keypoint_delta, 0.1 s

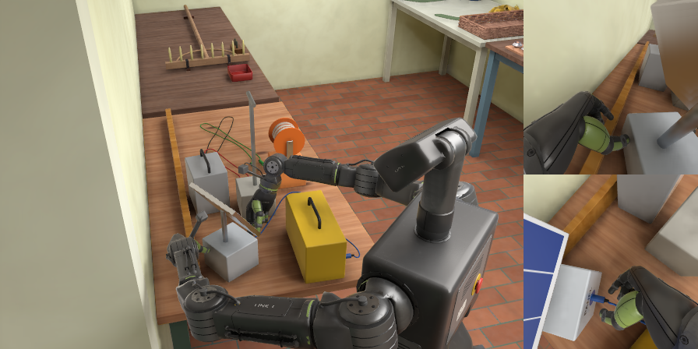R -58 1003 1273, -8 67 -74, -45 64 63, 18, tips 15 23 124, 15 70 125, 7 43 74, -10 40 65, -21 39 59. L -225 986 1170, 39 76 52, 80 -1 -60, 25, tips 28 -16 125, 15 -69 125, 6 -44 75, -10 -40 66, -21 -39 60. Base. Camera 1891, -2 53 85, 100 3 0

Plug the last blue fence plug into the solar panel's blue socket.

R505495509490498500494493494t500501500i500499500m500500500r500500501l500500499 L500500500493500504506500495t488492499i500500500m500501500r500500501l501500500 B500500500
